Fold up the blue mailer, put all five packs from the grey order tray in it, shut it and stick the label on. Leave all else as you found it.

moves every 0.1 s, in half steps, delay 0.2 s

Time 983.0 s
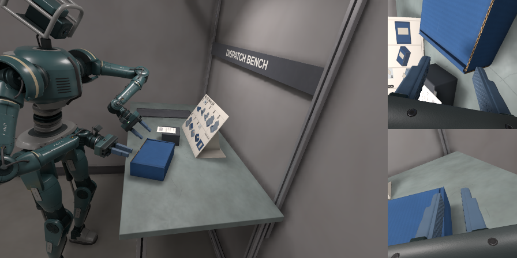C525 R452623445598515485485503401024e366614385 L457633515582558499442582503058e430569581

L506504578499492463500e452558562
L506504578501492462500e448554560
L506502578501492462500e444546558
L505502569500494467500e448536547
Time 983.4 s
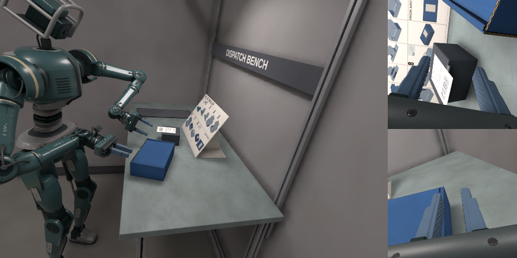C525 R452623445598515485485503401024e366614385 L459634534595530505470595500058e421580594

L502500556499496473500e458526534
L501500532501498484500e476514518
L502500509501498494500
hold
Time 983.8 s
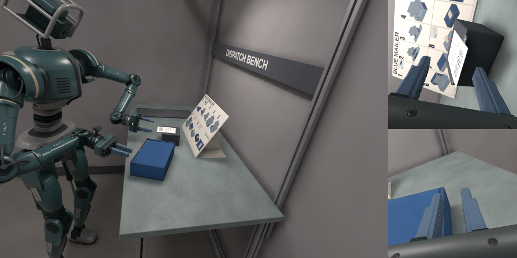C525 R452624445598515485485503401024e366614385 L460635546599512508489599499058e412585602

hold
L508512504500500500466e492508503
L518524507e486516505
L532526509
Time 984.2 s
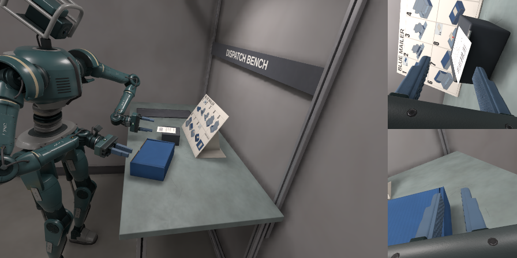C525 R452623445598515485485503401024e366614385 L460635546599510509490599499058e411586602

L540520507
L536512505
L528506504
hold
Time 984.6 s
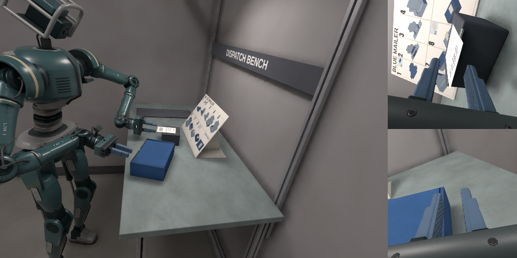C525 R452624445598515485485503401024e366614385 L468640548599510509490599499024e411588602

L504500499
hold
hold
L500500500500500500476
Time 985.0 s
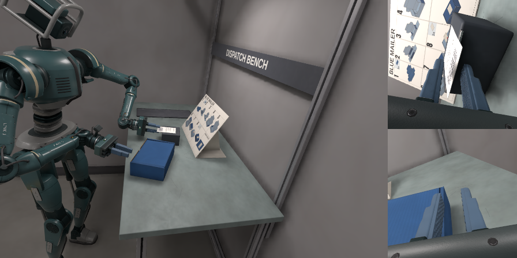C525 R452623445598515485485503401024e366614385 L470640548599510509490599499024e411588602

hold
hold
hold
hold
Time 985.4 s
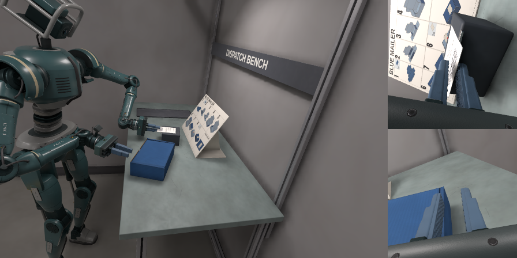C525 R452623445598515485485503401024e366614385 L470640548599510509490600499001e411588602

hold
L498500501
L498490501500500500500
L498474501501500494500
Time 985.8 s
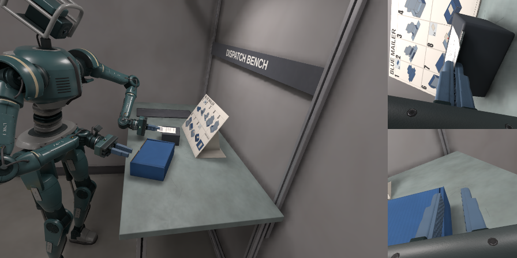C525 R452624445598515485485503401024e366614385 L470640548599510509490599499000e411588602

L500456500502500489500
L504442499501500484500
L510440500501500482500e504484505
L510448503502500483500e505484504
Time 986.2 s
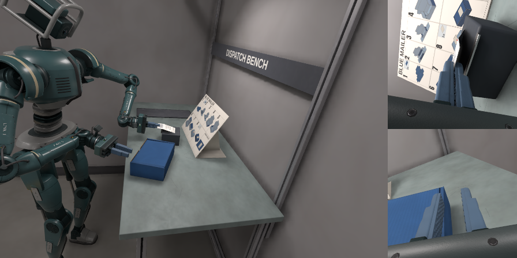C525 R452623445598515485485503401024e366614385 L470630548600501509499600499000e411586604

L506468501502500489500
hold
hold
hold
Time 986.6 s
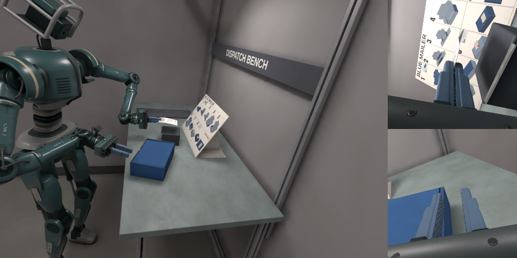C525 R452623445598515485485503401024e366614385 L471624548599495509505600500000e411583604

R507482502498496504476 L476500488500502503500
R516468508497490510500 L447498477499504506500e482520506
R524474515495482516500 L423498465500506507500e472534509
R531490521493476523500 L412498457500506507500e473546501
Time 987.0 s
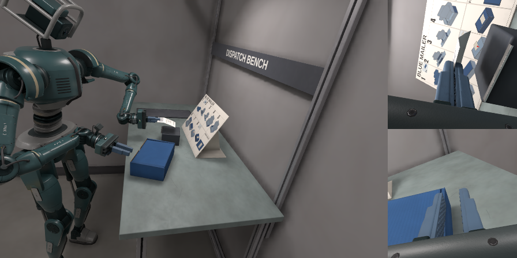C525 R454619446598520490490501401007e368612384 L464624545600497507503600500000e410585605

R535500523491472527500 L419498436500508510500e484554482
R539506521491472527500 L438498419500510510500e495562464
R536508521491474527500 L475498404500508510500e510560444
R534508522491474527500 L509500396500508510500e528548428
